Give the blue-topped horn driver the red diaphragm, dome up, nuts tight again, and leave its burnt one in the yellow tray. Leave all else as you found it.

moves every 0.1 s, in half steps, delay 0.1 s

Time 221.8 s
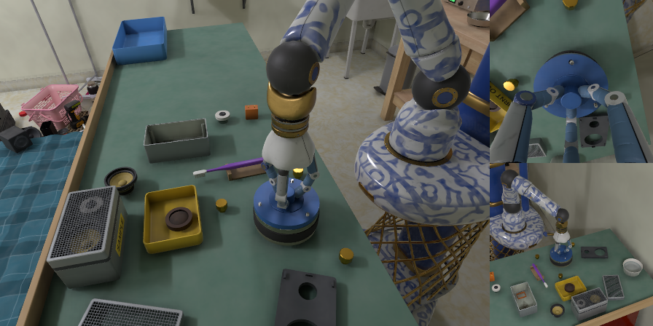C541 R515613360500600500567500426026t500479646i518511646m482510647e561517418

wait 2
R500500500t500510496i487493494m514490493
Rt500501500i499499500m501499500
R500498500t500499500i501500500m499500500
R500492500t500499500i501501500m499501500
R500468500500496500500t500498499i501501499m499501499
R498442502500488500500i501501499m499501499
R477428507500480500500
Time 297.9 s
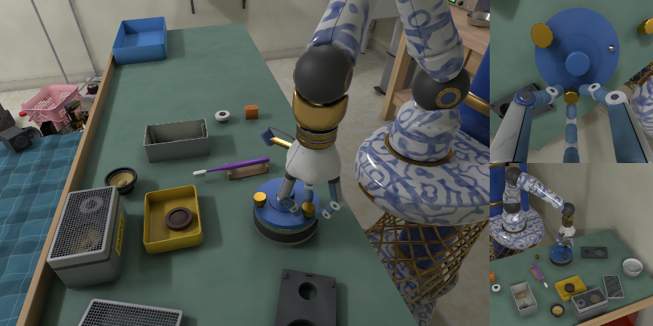C541 R524611350500600500594500535026t500480647i518510647m482510647e564516412

R500500500500502500500t500506500i495497500m505498500
R500500500500504500500t500501499i499499499m501499499
R500500500500514500500t500506496i492496495m508495495
R500500500500550500500t500512493i485492491m515491491
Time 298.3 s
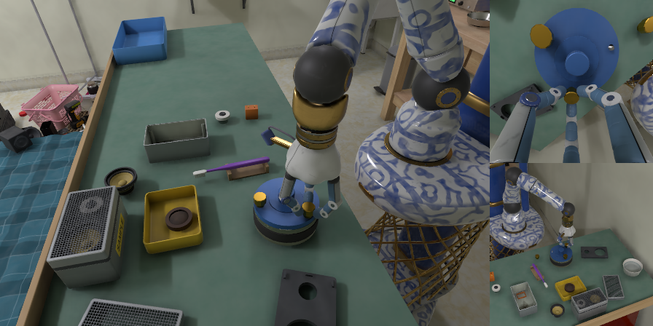C541 R524611350500600500595500532022t500482647i516509647m483510647e564515412

R500500500500588498500t500516492i481490489m519488489
R500498500502606498500
R500498500502610498500
R500498500502610500500
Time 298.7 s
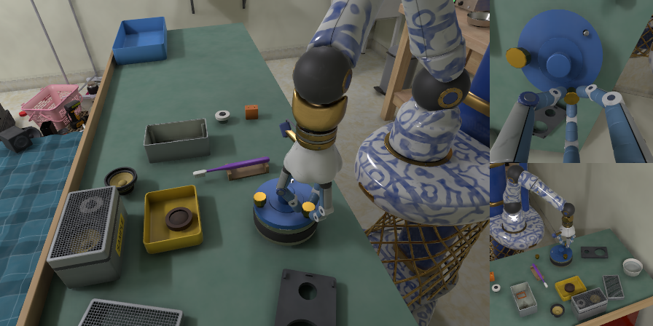C541 R524611350500600500595500469019t500483646i515508646m485509646e568514408

R500498500500610500500t500514493m517488490
R500500500500610500500
R500500500500610498500
R500500500500610498500
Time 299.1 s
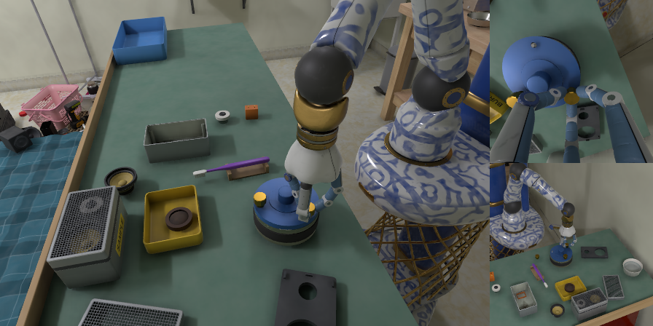C541 R524611350500600500543500410019t500483646i516508646m485509646e571512404

R500500500500610498500
R500500500502610498500
R500500500502602498500
R500500500500564500500
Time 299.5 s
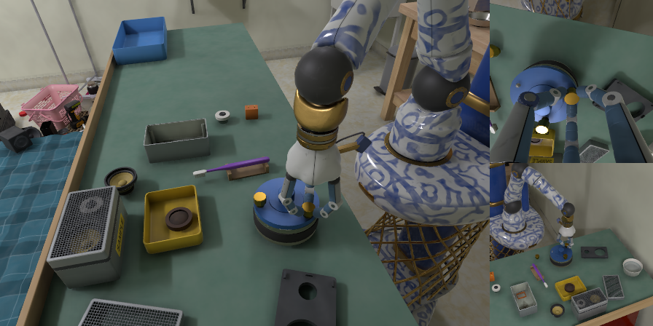C541 R524611350500600500464500407018t500483646i516508646m485509646e574512401

hold
R498500500500504500500i480491489m516488490
hold
hold
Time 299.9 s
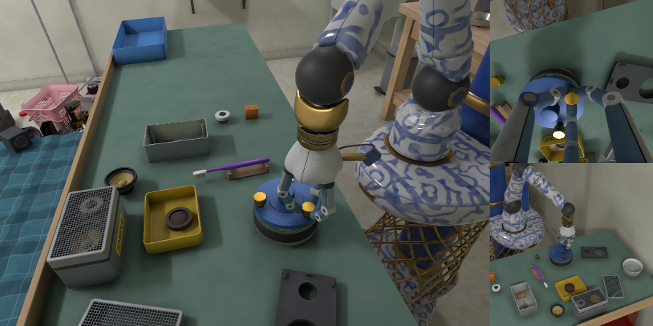C541 R524611350500600500446500416018t500483646i515508646m485509646e574512401

R498500500500522500500t500516492i479491488m517487489
R498500500500546500500i478490487m518486488
R498500500500556500500
R498500500500558500500
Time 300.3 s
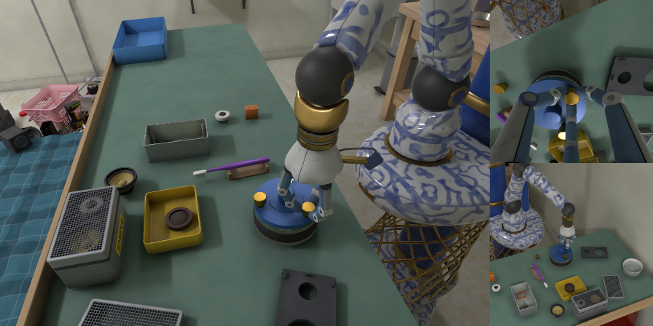C541 R524611350500600500430500429018t500483646i515508646m485509646e575512400

R498500500500558500500
R498500500500558500500
R498500502500558498500
R498500502500558498500
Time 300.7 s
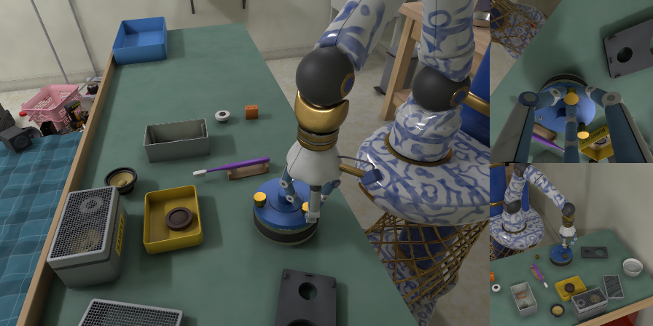C541 R524611349500600500406500465018t500483646i515508646m485508646e576512399

R500500502500558500500e500500502
R500500502500556500500
R500500502500556500500
R500500500500558500500
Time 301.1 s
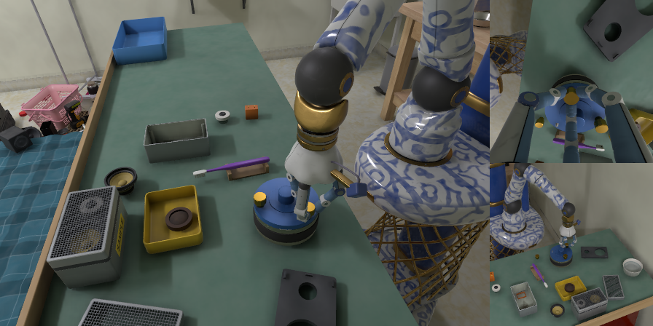C541 R524611350500600500400500507018t500483646i515508646m485508646e576512399

R500500502500558500500
R500500502500558500500
R498500500500558500500
R498500500500558500500
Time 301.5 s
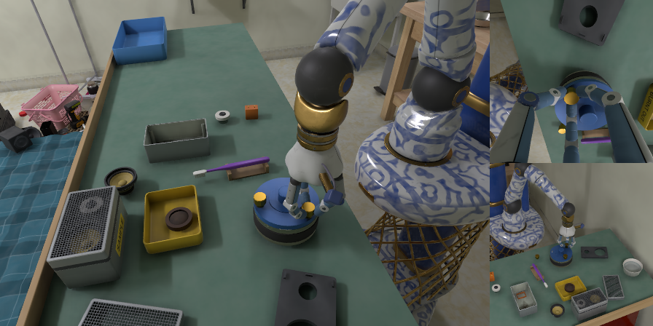C541 R524611350500600500412500548018t500483646i516507646m486509646e577511398

R500500500500556500500
R498500500500554500500
R498500500500542500500t500517491i476493487m516484488
R500500500500496500500
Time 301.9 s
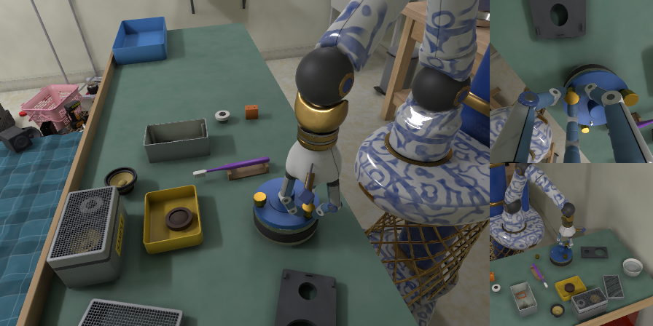C541 R524611350500600500438500578018t500483646i517506646m487510646e578511397

Ri475495487m514482489
hold
hold
hold
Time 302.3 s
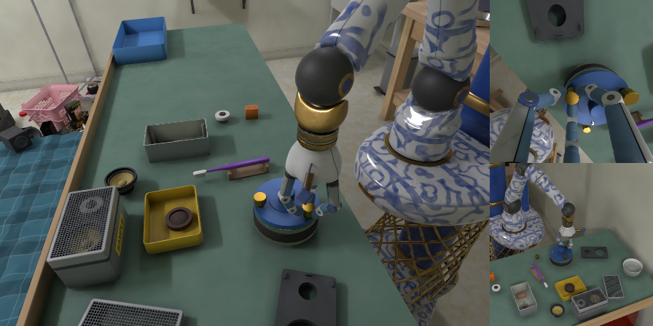C541 R524611350500600500433500574018t500483646i516507646m486510646e578511397

Rt501514493i479494489m514486490
R500498500500502500500t500506497i491498496m506494496
R500492500t500499500i500500501m499500500
R500486502500496500500t500499500i501501500m499500500
R499470504500478500500t500499500i501501500m499500500
R500460514500458500500t500498500i501501499m499501500
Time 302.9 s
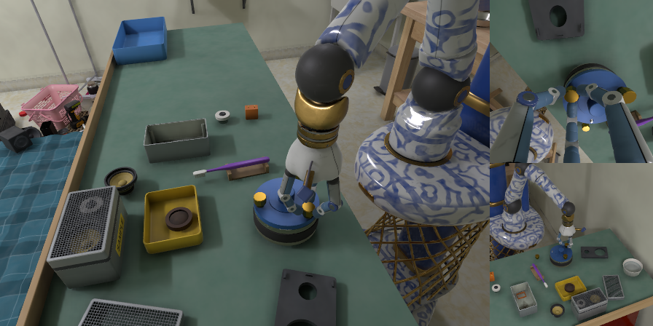C541 R524608350500600500428500570022t500481646i518508647m484510646e579511398

R503468539500438500500t500496500i504503500m496502500
R506482565500424500500t500494500i504504500m495502500
R505492583500420500500m495502500
R505498587500418500500
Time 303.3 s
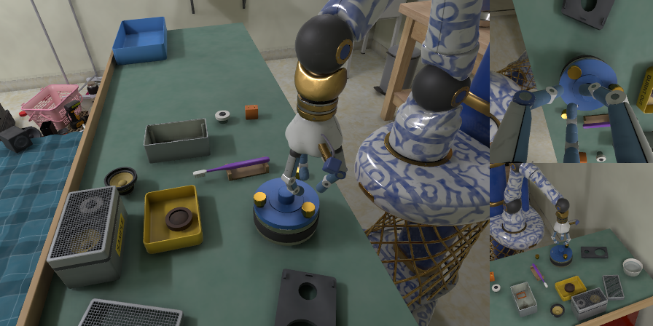C541 R525603362500600500403500525032t500476646i521511646m480512646e585508405

R505500589500418500500i501501500
R505500589502418500500
R505502587502418502500
R504508581502418500500
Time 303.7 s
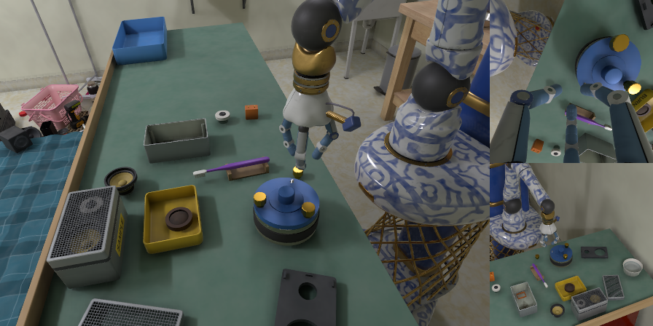C541 R526604381500600499406500465034t500475646i522512647m478513646e593506410

R503522567502418500500
R504538551502420500500
R502552529502426500500
R500558512502434500500
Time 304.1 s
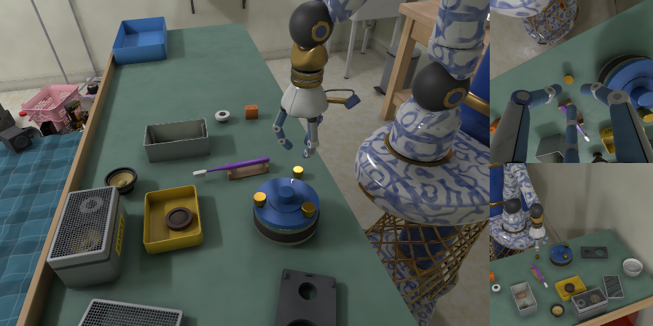C541 R527611392500600500441500419034t500475646i522512647m478513646e592506411

R499552504500448500500
R500536500500464500500
R500518500500482502500
hold
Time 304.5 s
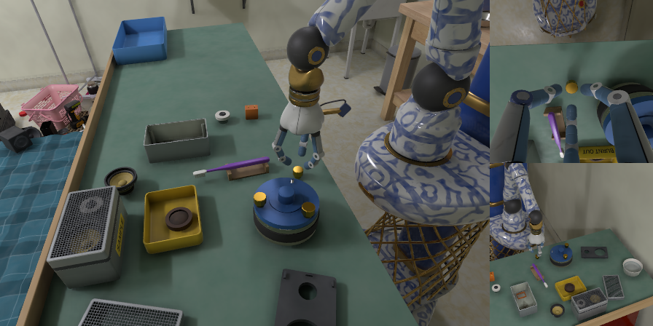C541 R526619393500600500466500406034t500475646i522512647m478513646e587507411

R500500500500500500500
hold
R500500500
hold
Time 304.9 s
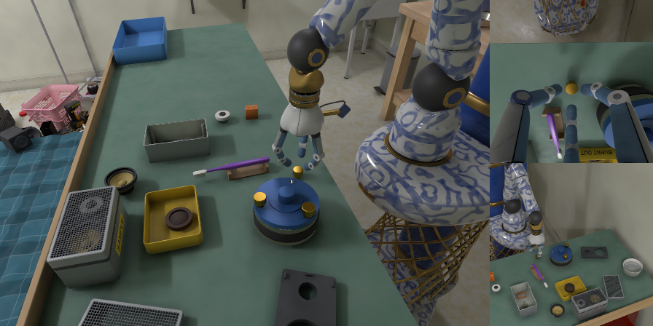C541 R526619393500600500466500406034t500475646i522512647m478513646e587507411

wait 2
R502516500
R502532498
R500536498
R500530500
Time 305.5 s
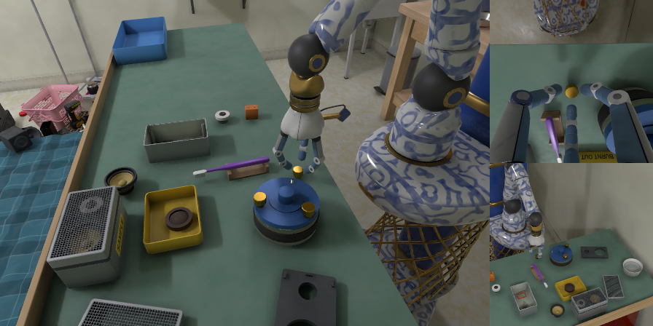C541 R527624392500600500466500406034t500475646i522512647m478513646e583508410

R500518500
hold
hold
hold
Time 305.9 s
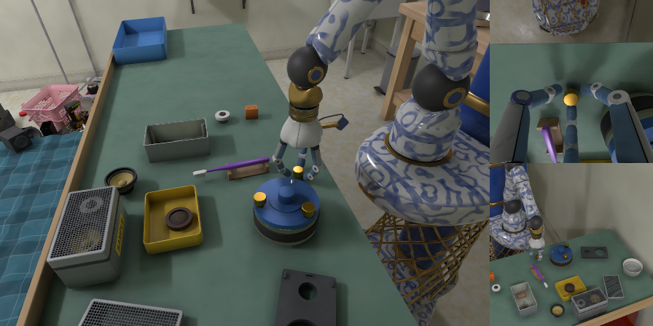C541 R527627392500600500466500406034t500475646i522512647m478513646e582508410

Rt500505500i496498500m503498500
hold
Rt500505500i496498500m503498500
Rt500505500i496498500m503498500
Rt500505500i496498500m503498500
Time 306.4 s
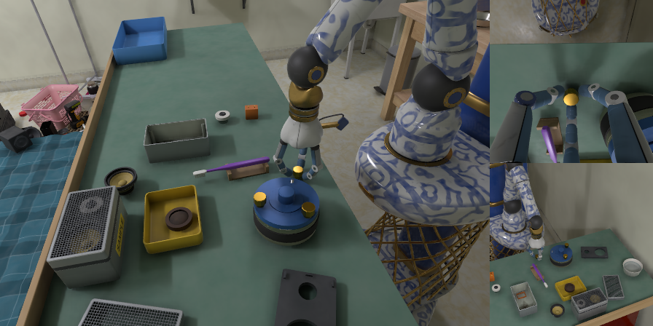C541 R527627392500600500466500406026t500480646i518510647m481511646e582508410

Rt500500501i496498500m503498500
Rt500499500i495498500m499500500
Rt500504498i496498498m504497498
Rt500510495i491494494m510494495
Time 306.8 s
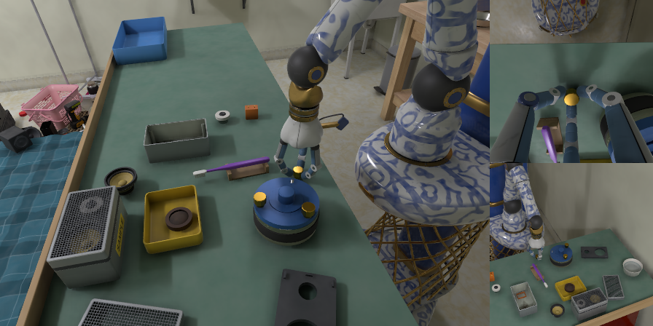C541 R527627392500600500466500406023t500481647i515509647m482510647e582508410

Rt500512495i490494494m513493494
R500492500500488500500t500510496
R500478500500468500500i491494495
R500462500500448500500
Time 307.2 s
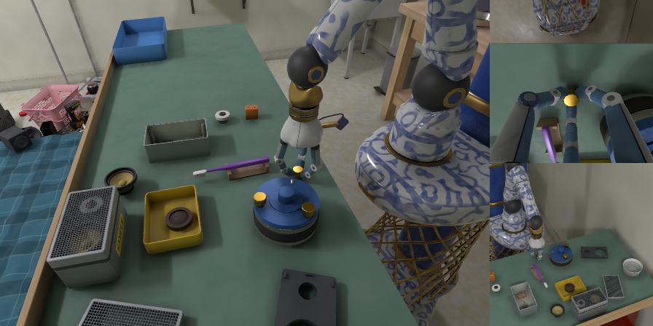C541 R527626392500600500472500404019t500483646i514509646m483510646e583508410

R502448500500430500500t500510496i490493495
R500444498500420502500t500511495i489492494m513492493
R499446496500418502500t500512494i487491492m515491492
R494454487500418500500t500513494i486491492m516490492
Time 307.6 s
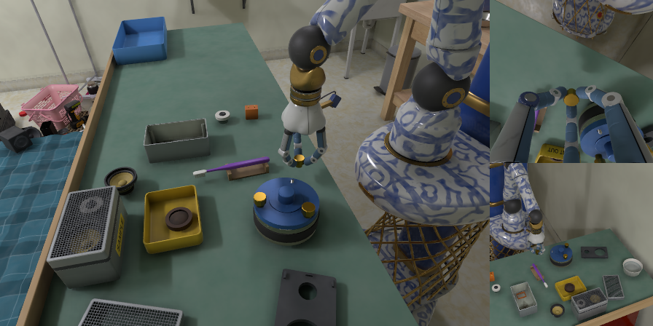C541 R527615392500600500524500403019t500483646i514509646m483510646e591506412

R490462481500418500500
R490472470500416500500
R489482462500416500500
R484490456500418500500
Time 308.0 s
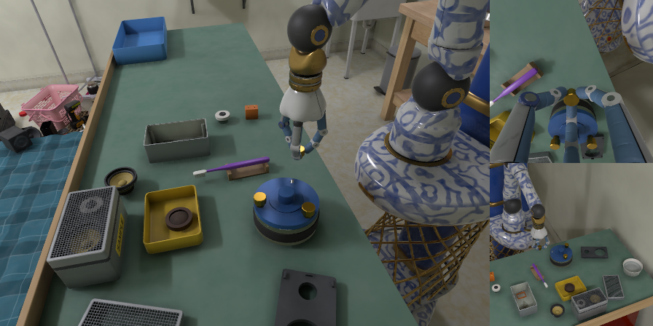C541 R525608387500600500576500435019t500484646i514508646m483510646e591506411

R480496449500418500500
R482498449500422502500
R484500454498432502500
R487500462498444502500
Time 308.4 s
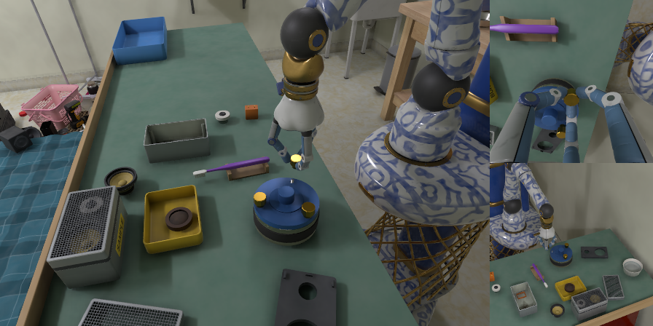C541 R521607377500600500599500488019t500484646i514508646m483510646e584508409

R489500472500460500500
R494498483500476500500
hold
R500500500
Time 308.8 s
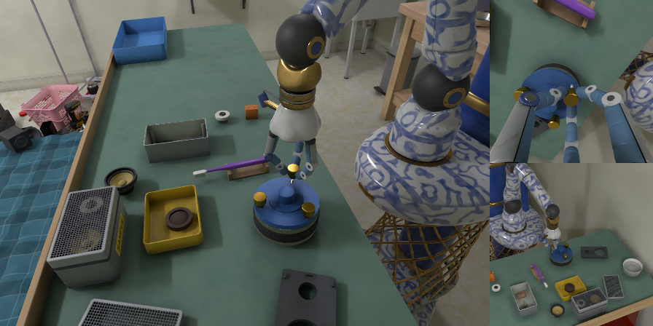C541 R519607371500600500599500514019t500484646i514508646m483510646e581508408

hold
R500500500500500500500
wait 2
Ri487490492m515489491
hold
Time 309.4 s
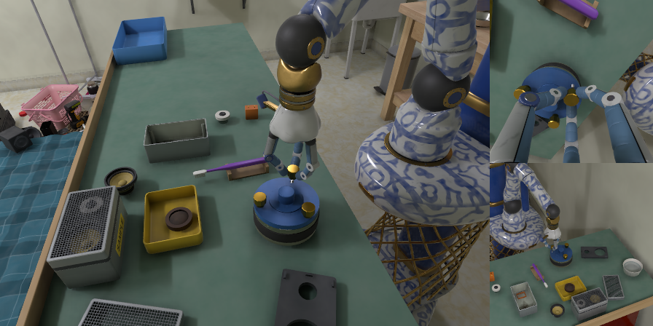C541 R519607371500600500599500514019t500484646i514508646m483510646e581508408

hold
R499506504
R498512504
R498514504
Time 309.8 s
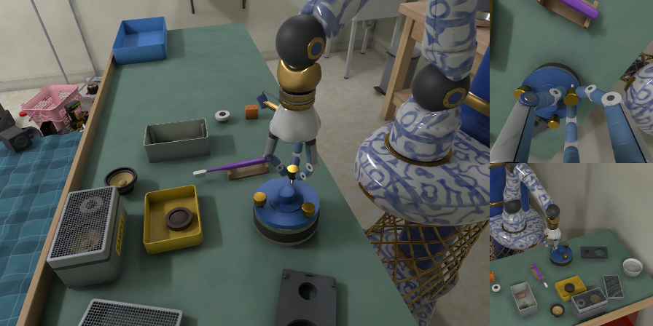C541 R519608372500600500599500514019t500483646i514508646m483510646e581509408

R498512502
R500508500500510500500
R500506500500524500500
R500506500500560500500
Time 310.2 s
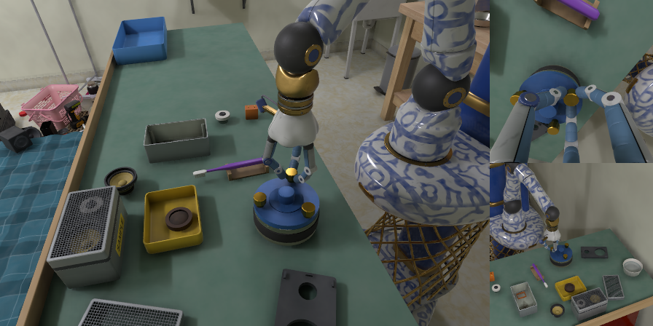C541 R519610372500600500600500509019t500483646i514508646m484509646e580509408

R500506500500596500500
R500506498500612498500
R502506496500616498500i487493493m514490492
R502506496500618498500
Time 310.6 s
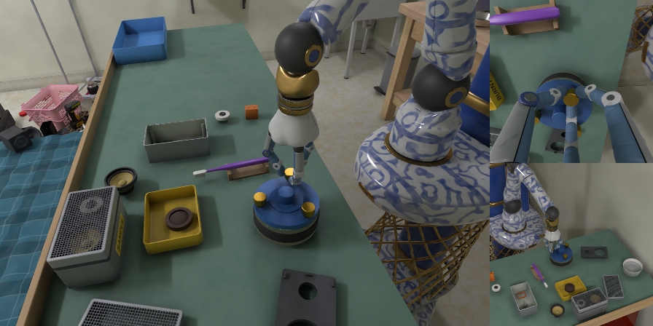C541 R519610372500600500583500444019t500483647i515507645m484509646e580509406

R504506497500618500500
R504506499500616498500
R504506501500616498500
R502506500500618498500
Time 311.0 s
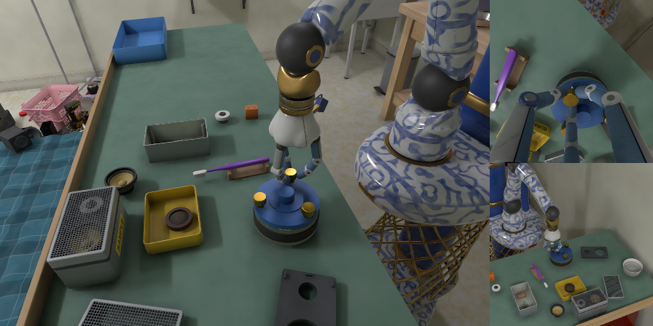C541 R519610372500600500512500401019t500483647i514507645m484509646e581509405

R502506500500618498500
R500506498500616498500
R500506498500616500500
R501506496500616500500
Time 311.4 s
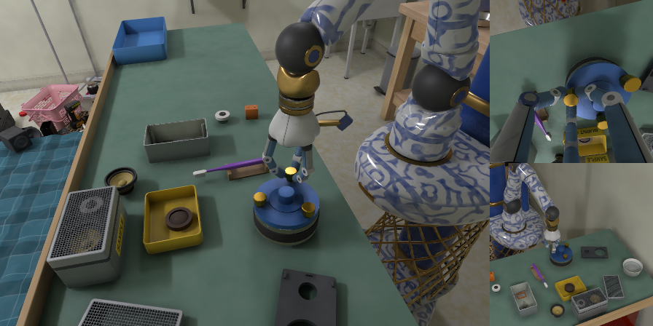C541 R519610372500600500433500426019t500483647i514507645m484509646e582509404

R501506496500618500500t499514493i488493494m513489492
R499506496498618498500
R501506496498616500500
R502506496500616500500
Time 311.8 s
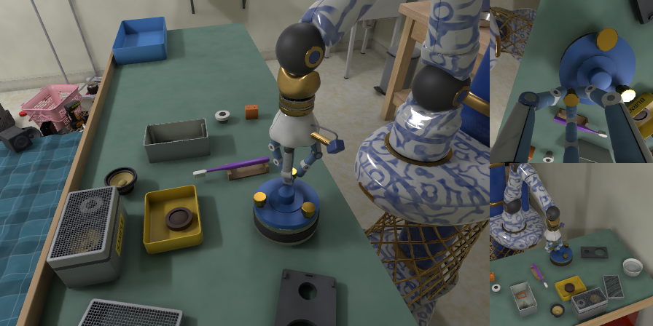C541 R519610372500600500400500502019t500484646i514508646m484510646e582509402

R504506499500616500500
R502506500500618498500
R502506500500618498500
R498502500500616500500
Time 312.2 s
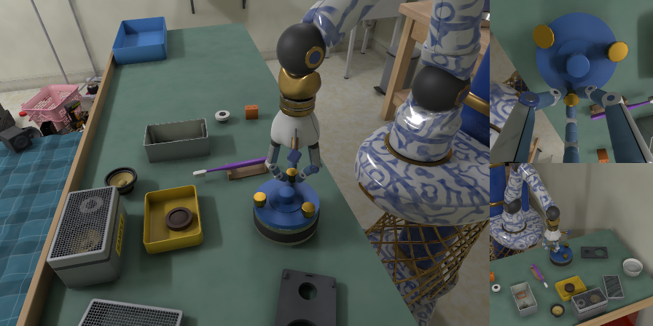C541 R519611372500600500437500577019t500483646i514508645m483509646e583509401

R500502500500616500500
R500500500500616500500
R500498500500616500500
R500496498500616500500
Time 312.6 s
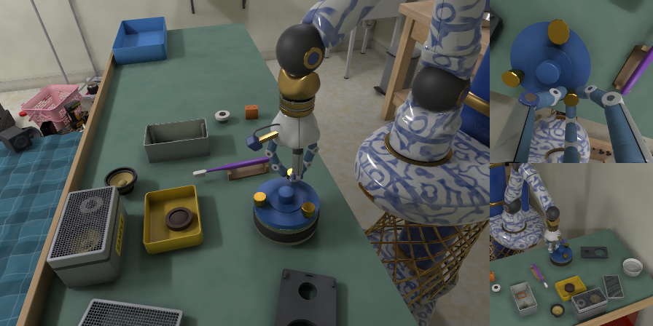C541 R519611372500600500517500599019t500483646i514508645m483509646e584509400

R500496498500608500500
R500496498500568500500
R500496498500526500500
hold
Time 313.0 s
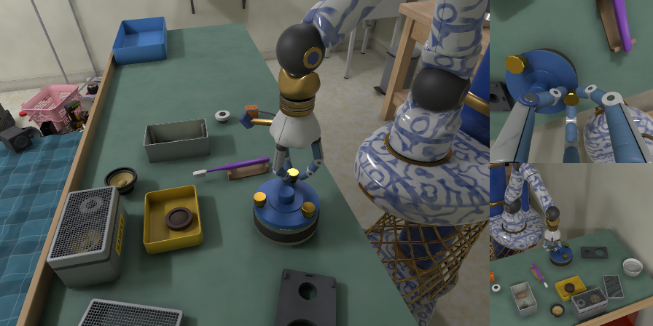C541 R519610372500600501571499570019t500484646i514508646m483509646e584509399

hold
R500500500500500500500
hold
hold
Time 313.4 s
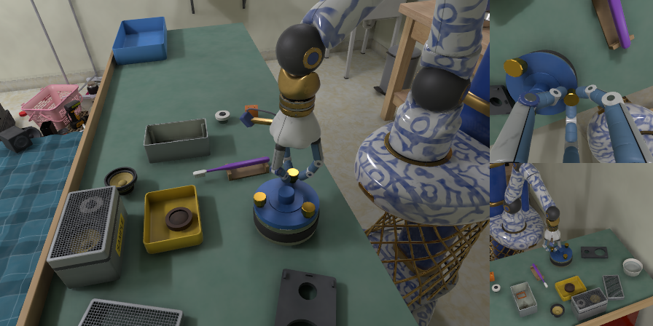C541 R519611372500600501572499569019t500483646i514508646m483509646e584509399

hold
R500498498500496500500t499512494i490492494m513491493
R501496496498492500500t500505498i496497498m505496498
R501494496498486500500t500499500i501500500m499500500
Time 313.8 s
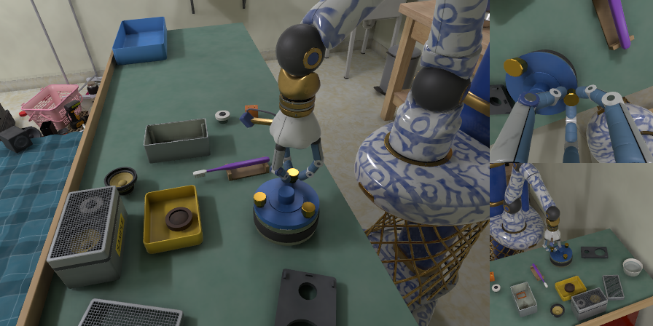C541 R519610372500600501570499571019t500483646i515508646m483510646e584509399

R500494498498474500500m499500500
R500496498500440502500t500498500i501500500m498501500
R500498500500404502500t500497500i501500499m498501500
R500498500500388500500t500497500i501500499m498502500
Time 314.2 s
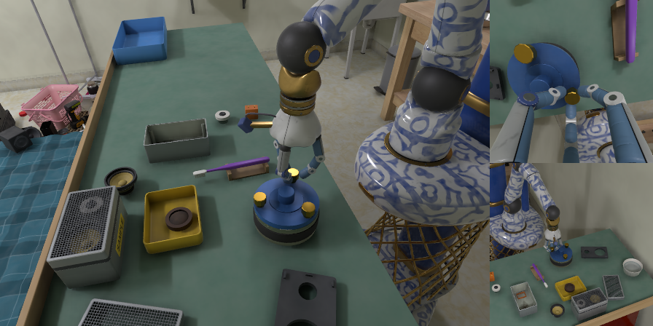C541 R519610372500600500534500594024t500481646i517510646m481510646e584509400

R500500500500386500500
R500500500500386500500t500498500i502501500m500501500
R502500500500384500500t500498500m501500500
R500500502500384500500t500498500i502501501m501500500
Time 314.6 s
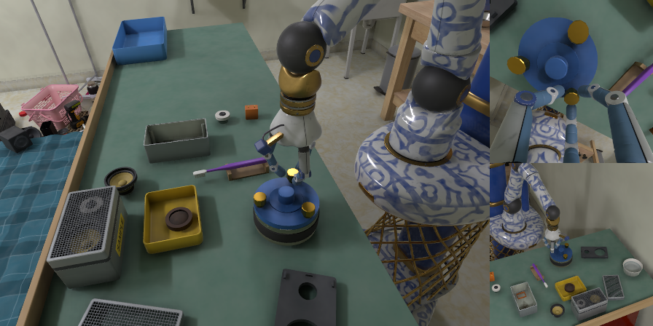C541 R519610371500600500452500588028t500478646i519511646m480512646e584509401

R500500502500386500500m500500501
R500500500500384500500m499500500
R502500500500384500500
R500498500500386500500
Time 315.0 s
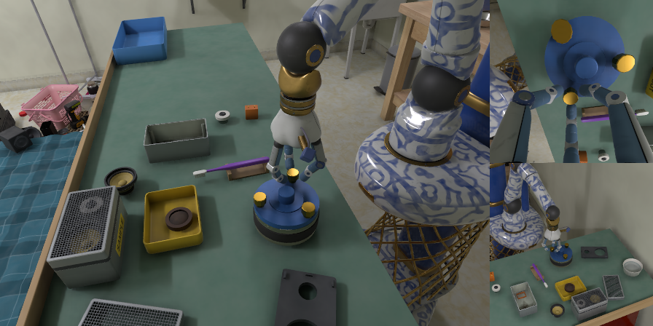C541 R520610372500600500402500521030t500477646i520511647m480512646e583509403

R500498500500386500500
R500500500500384500500
R500500500500384500500
R500500500500384500500
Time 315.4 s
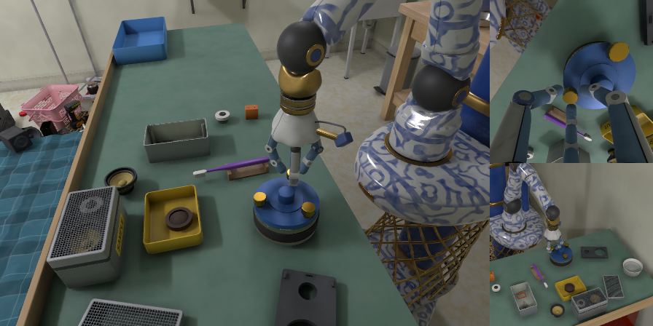C541 R519610372500600500420500440030t500477646i520511647m480512646e583509404

R502500500500386500500
R502500502500386500500
R500500500500384500500
R500500500500386500500
